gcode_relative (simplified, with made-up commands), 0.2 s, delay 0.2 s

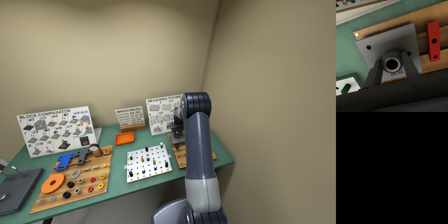R 565 -91 27, 0 0 -100, 0 -100 0, 40. Base. Camera 26 131 706, 76 -20 -61, -25 -97 0

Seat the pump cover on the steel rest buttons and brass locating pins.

G91 G1 X-16.4 Y23.6 Z26.7 A0.0 B0.0 C0.0 S0.4
